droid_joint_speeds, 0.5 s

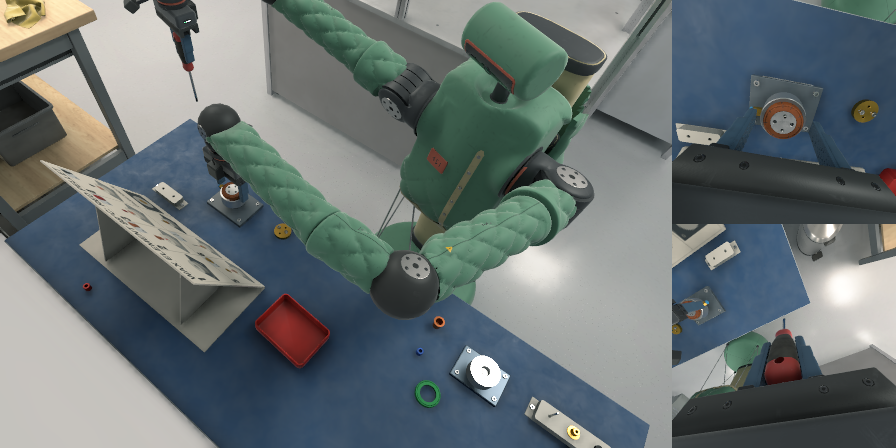R joints -21 100 52 108 110 -116 -149, 551 -595 277, 0 0 -100, -4 -100 0, 32. L joints 103 -3 -89 88 -77 90 -82, 630 -328 75, 0 0 -100, -13 99 0, 74. Torso joints 454. Base. Camera 936 283 900, -43 -36 -82, -73 68 8

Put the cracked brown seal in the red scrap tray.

[0.00, 0.00, 0.00, 0.00, 0.00, 0.00, 0.00, 1.00, 0.00, 0.00, 0.00, 0.01, -0.01, -0.01, 0.01, 0.61, 0.000, 0.000, 0.000, 0.000]
